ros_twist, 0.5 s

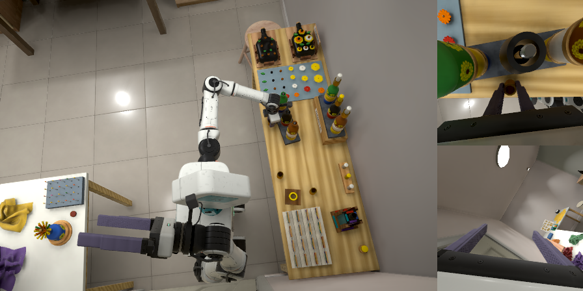R -105 -147 1023, -97 8 24, -20 36 -91, 128. L 343 513 23, 0 1 -100, 24 -97 -1, 31. Base. Camera 224 -209 1694, -10 33 -94, 99 0 -10

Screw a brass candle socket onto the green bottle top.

right_twist: {linear: {x: 0.000, y: 0.000, z: 0.000}, angular: {x: 0.00, y: 0.00, z: 0.00}}
right_gripper: {position: 0.128}
left_twist: {linear: {x: 0.001, y: 0.000, z: 0.126}, angular: {x: -0.02, y: 0.00, z: 0.23}}
left_gripper: {position: 0.001}
cmd_vel: {linear: {x: 0.000, y: 0.000}, angular: {z: 0.000}}
